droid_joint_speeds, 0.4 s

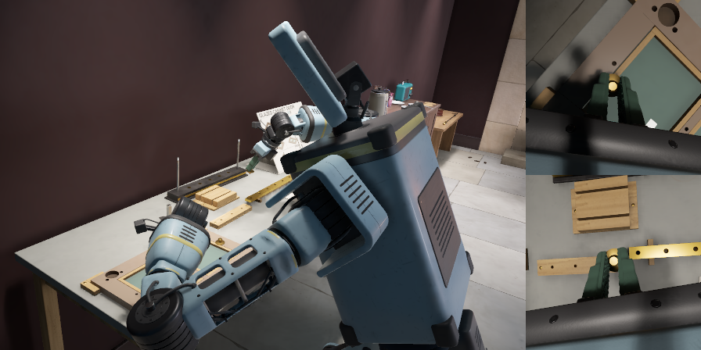R joints 122 65 -95 115 -113 67 51, 561 -312 166, 52 5 -85, 9 -100 0, 12. L joints 69 58 -52 131 -140 99 84, 461 309 74, 42 21 -88, 44 -90 0, 12. Torso joints 392. Base. Camera -181 935 707, 45 -81 -37, -86 -51 8

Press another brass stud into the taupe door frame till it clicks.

[0.00, 0.00, 0.00, 0.00, 0.00, 0.00, 0.00, 1.00, 0.01, -0.01, 0.00, -0.17, -0.01, -0.12, -0.11, 1.00, 0.000, 0.000, 0.000, 0.000]
